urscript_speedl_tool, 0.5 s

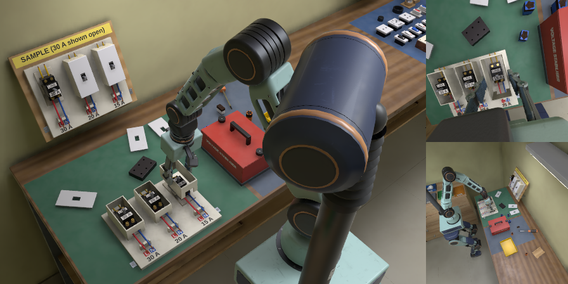R -92 1016 875, -10 99 13, 79 0 62, 56. Base. Camera 1920, 0 71 70, 100 -1 0

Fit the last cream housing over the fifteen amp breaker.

speedl(in_tool([-0.004, -0.001, 0.021, 0.00, 0.00, 0.00]), a=5)
rq_move(168)
set_base([0.000, 0.000, 0.000])
